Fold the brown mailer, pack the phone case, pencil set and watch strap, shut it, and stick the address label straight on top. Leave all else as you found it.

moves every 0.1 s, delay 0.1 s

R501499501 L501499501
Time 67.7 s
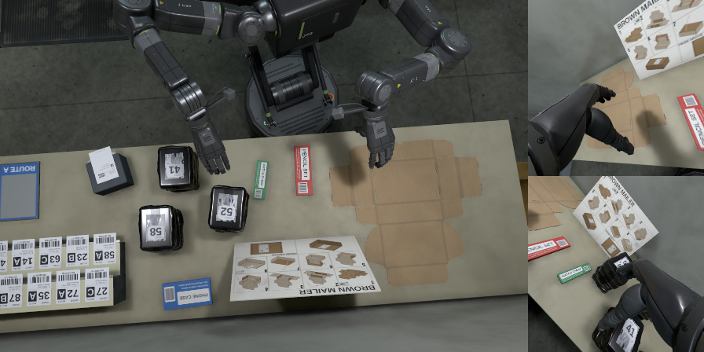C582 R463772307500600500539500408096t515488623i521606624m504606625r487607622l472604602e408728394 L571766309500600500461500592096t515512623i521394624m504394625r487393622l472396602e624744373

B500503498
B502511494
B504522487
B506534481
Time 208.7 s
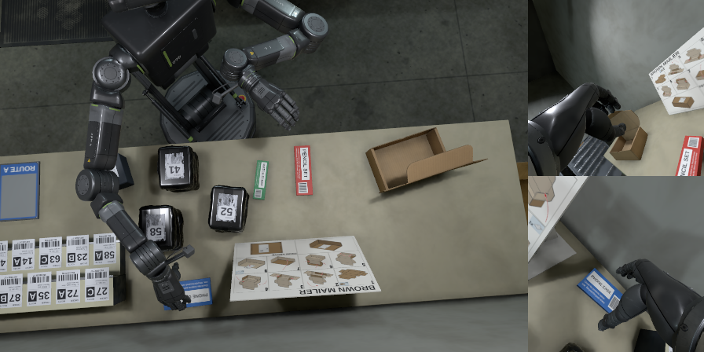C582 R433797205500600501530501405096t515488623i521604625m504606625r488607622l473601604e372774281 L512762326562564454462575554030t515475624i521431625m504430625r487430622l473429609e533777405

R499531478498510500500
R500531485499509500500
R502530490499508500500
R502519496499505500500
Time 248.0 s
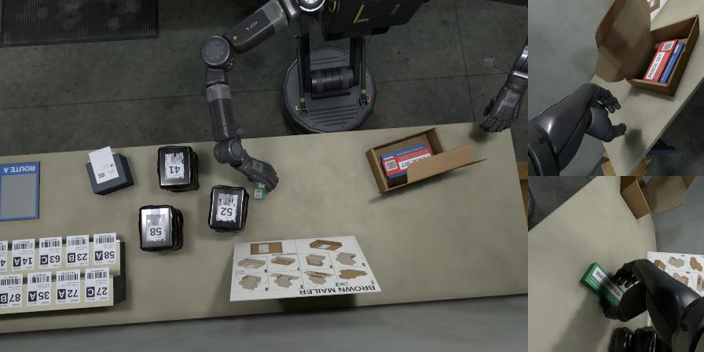C582 R494829293497594466600499490053t515513624i521583625m504579626r487580622l473580609e460772383 L677794340506599489528509596030t515475624i521431625m504430625r487430622l473429609e721769433

Rt500504500i500495500m500494500r500494500l500496500
Rt500504500i500495500m500494500r500494500l500496500
Rt500504500i500495500m500494500r500494500l500496500
Rt500499500i500495500m500500499r500494500l500496500
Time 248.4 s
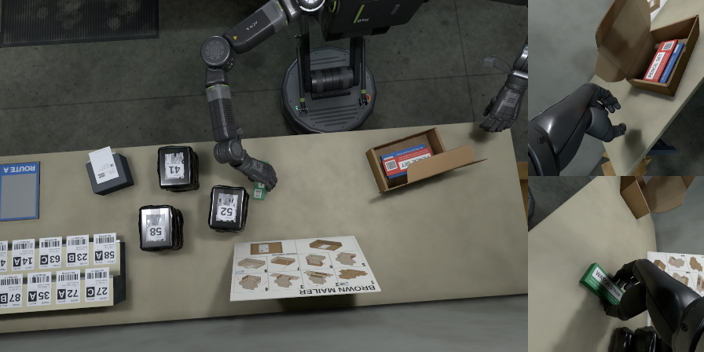C582 R494829293497594466600499490043t515517625i521579625m504572626r487573622l473575609e460772383 L677794340506599489528509596030t515475624i521431625m504430625r487430622l473429609e721769433

Ri500495500r500494500l500495500
Ri501495500r500494500l500495500
Ri501495500r500494500l500495500
Ri500494500r500494499l500495500
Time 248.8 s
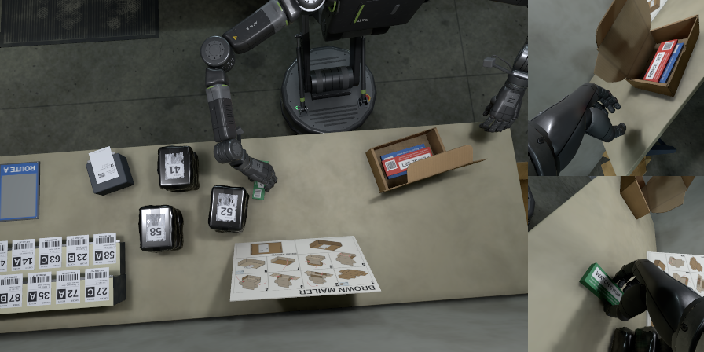C582 R494829293497594466600499490043t515516625i521575626m504572625r487565622l473569609e460772383 L677794340506599489528509596030t515475624i521431625m504430625r487430622l473429609e721769433

Ri500494500r500499499l500495500
Ri500494500l500495500
Ri500493500l500495500
Rt500508499i500496499m500499500r500503500l500504500
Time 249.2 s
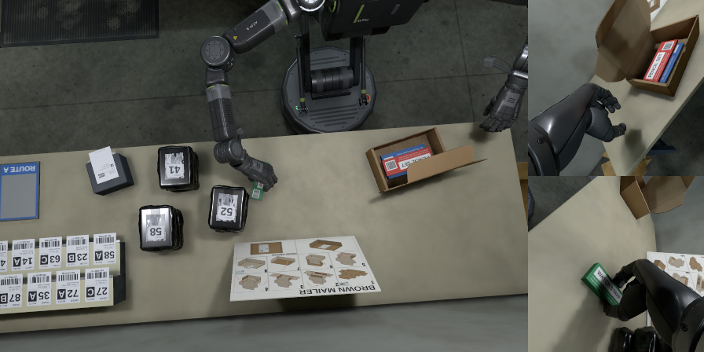C582 R494828293497594466600499490041t516515625i521571626m504572625r487563621l473563609e460772383 L677794340506599489528509596030t515475624i521431625m504430625r487430622l473429609e721769433

Rt500517498i500493498m500497500r500502500
Rt501524495i500489496m500495499r501500500
Rt502523495i500486496r500498499
Rt502523495i500483496m500493498r500497499l500499500
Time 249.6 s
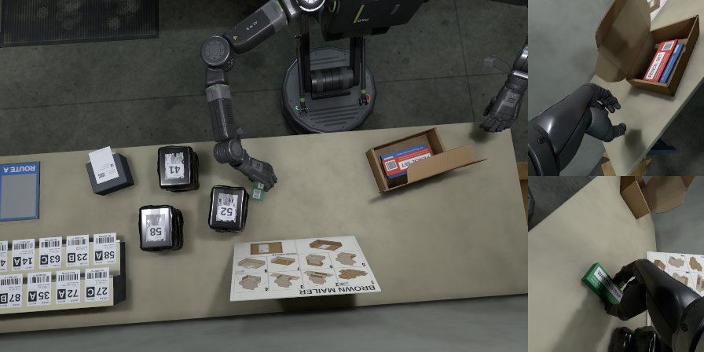C582 R494828293497594466600499490037t515519624i521571626m504571625r488565621l473567609e460772384 L677794340506599489528509596030t515475624i521431625m504430625r487430622l473429609e721769433

R500500501
Rt502522495
hold
hold
R501480501
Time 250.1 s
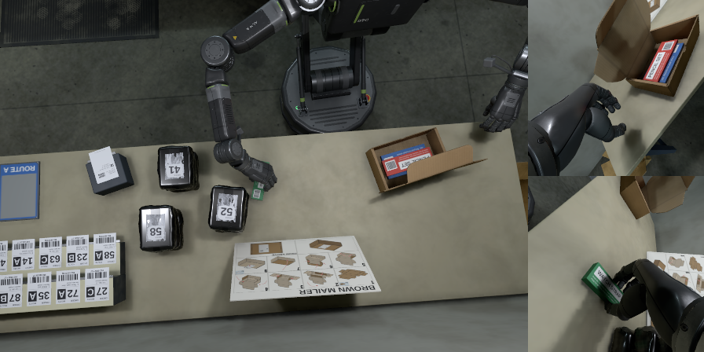C582 R494828293497594466600499490036t515519624i521570626m504570625r487564621l473566609e460772384 L677794340506599489528509596030t515475624i521431625m504430625r487430622l473429609e721769433

R506462501500501501500
R521459502499505500500
R536472505500509500500t502516497i499487497m500496499
R549482507500513500500
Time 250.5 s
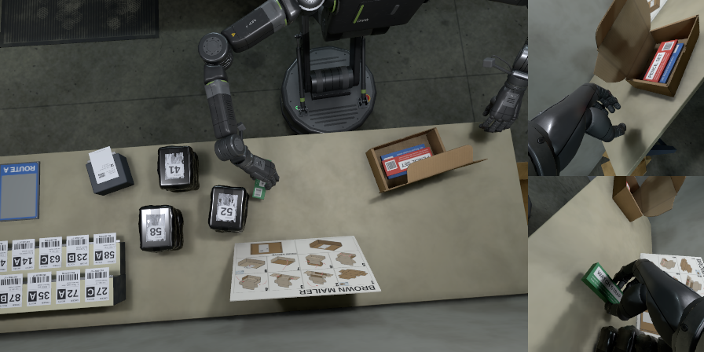C582 R497817294496594466599500487036t515519624i521570626m504570625r488562621l473566609e459769385 L677794340506599489528509596030t515475624i521431625m504430625r487430622l473429609e721769433

R555486507500514500500
R558489508500514499500
R557490508500514499500t502519497i500486497m500495499e509495484
R557491509500515500500t502521495i500485496e513497479
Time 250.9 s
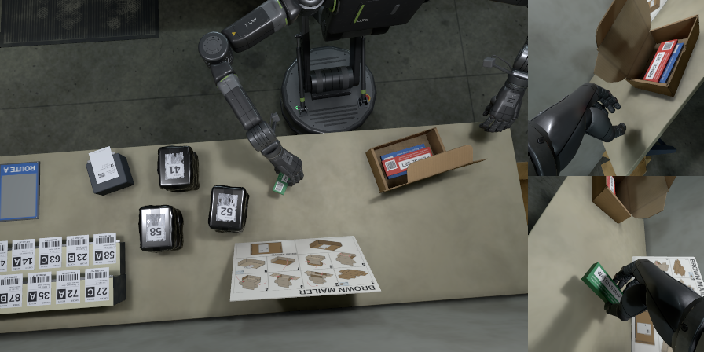C582 R518811297489594467595500469036t516519624i521570626m504570625r488562621l473566609e460768383 L677794340506599489528509596030t515475624i521431625m504430625r487430622l473429609e721769433

R557491509500515500500t502523495i499484496m500494498e518500474
R557492509500515499500e523501470
R557491508500515499500e529502466
R557491508500515500500e536503463
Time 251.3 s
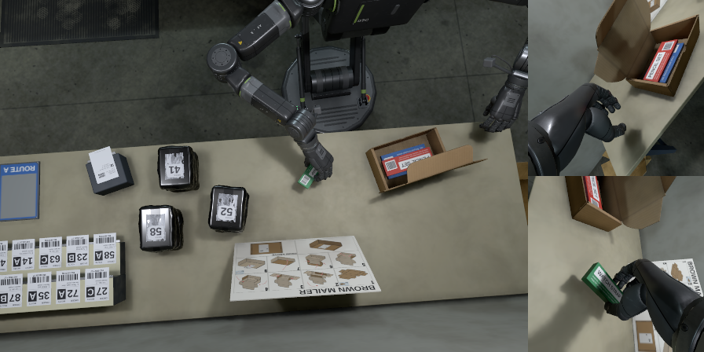C582 R542808301483594470586500449036t516519625i521570626m504570625r488562621l473566609e467767372 L677794340506599489528509596030t515475624i521431625m504430625r487430622l473429609e721769433

R557491509500515500500e542502462
R557491509500515500500e548500463
R557492509500514500500e553499465
R555492508500514500500e557497469
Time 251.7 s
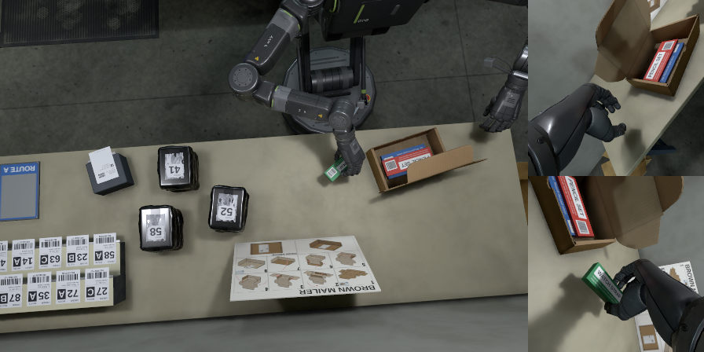C582 R566805305477594475573500432036t516519625i520570626m504570625r488562621l473566609e485768357 L677795340506599489528509596030t515475624i521431625m504430625r487430622l473429609e721769433

R553494508500515500500t502519496i500485496m501495498e561497473
R551494507499514500500t501516497i500487497m501496499e560495479
R548496507499512500500
R546497506499511500500
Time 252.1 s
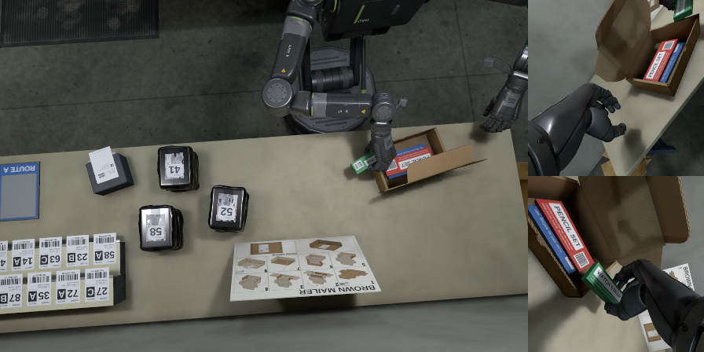C582 R589803308472594481558500418036t516519625i521570626m504570625r488562621l473566609e510766346 L678795340506599489528509596030t515475624i521431625m504430625r487430622l473429609e721769433

R543499505500511500500
R542500504500510500500
R541500504500510499500
R541501504499510499500
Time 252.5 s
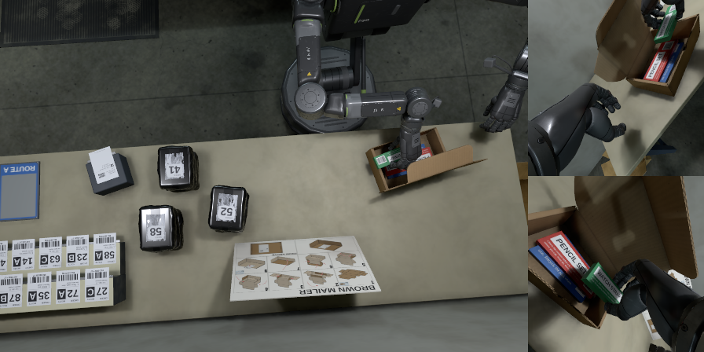C582 R610802311468594486542501409037t515519625i521570626m504570625r488562621l473566609e539766344 L678795340506599489528509596030t515475624i521431625m504430625r487430622l473429609e721769433

R537501503499510500500e548490508
R523500503t502518497e531489506
R508498502t502520496i499486496m500494498
R499499501500500499500t502518497i499487497m500495499
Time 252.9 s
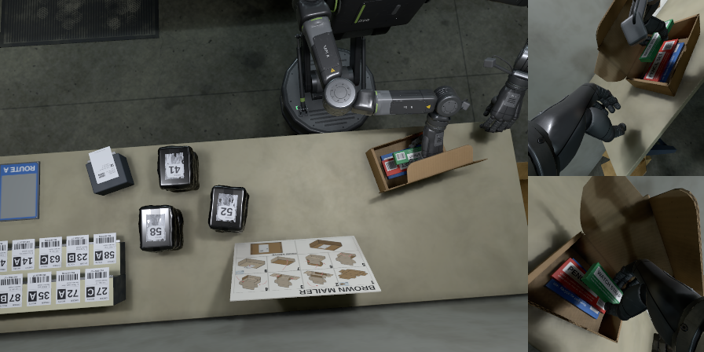C582 R623803312467594489532500405037t515519625i521570626m504570625r488562621l473566609e552763347 L678795340506599489528509596030t515475624i521431625m504430625r487430622l473429609e721769433

Rt502516497
R499502500
R501518497t502517497e503504501
R503533495e505511502
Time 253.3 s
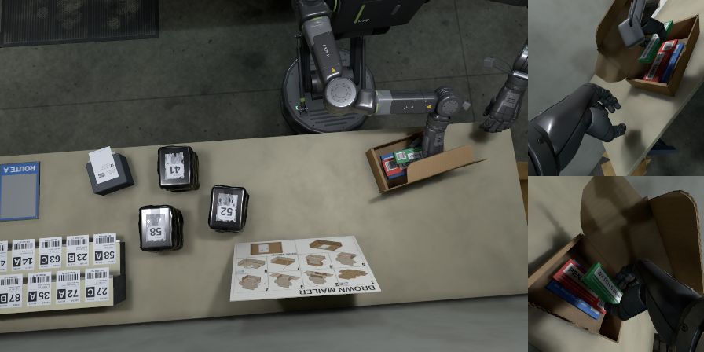C582 R623803312468594489531500405037t516518625i520570626m504570625r488562621l473566609e552763347 L677795340506599489528509595030t515475624i521431625m504430625r487430622l473429609e721769433

R501535496e504515502
R499527499t501519496m500495498
R498519501t501517497m500496498
R498514501t501513498i500491498m500497499
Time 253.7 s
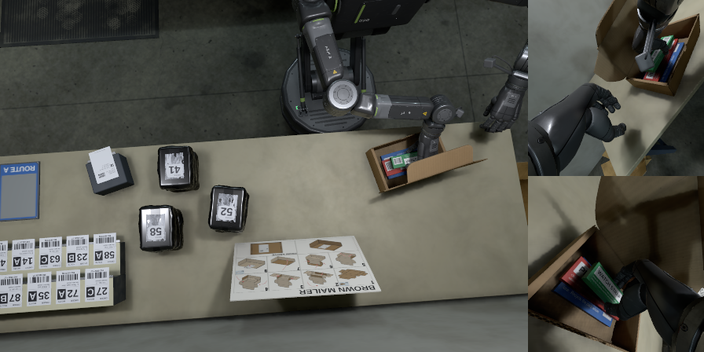C582 R624817310467594489531500405036t516518625i520570626m504570625r488562621l473566609e553769347 L678795340506599489528509596030t515475624i521431625m504430625r487430622l473429609e721769433

R499508501t500504500i500497500m500499500
Rt500499500i500501500m500501500r500501500l500501500
Rt500499500m500501500r500502500l500502500
Rt500499500i500503500m500502500r500503500l500503500
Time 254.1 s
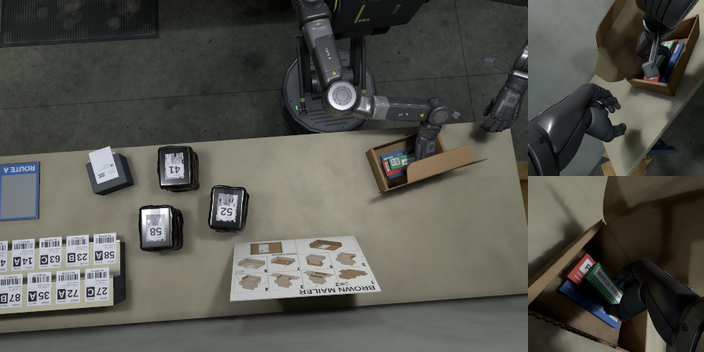C582 R624821310468594489532500405039t516516625i520570626m504570625r488562621l473566609e553771348 L677794340506599489528509595030t515475624i521431625m504430625r487430622l473429609e721769433

Rt500499500i500503500m500503500r500503500l500503500
Rt500496499i500508500m500507500r500507500l500507500
Rt500493499i501514499m500509500r500513501l500512500
Rt500496499i501514499m500507500r500514501l500511500
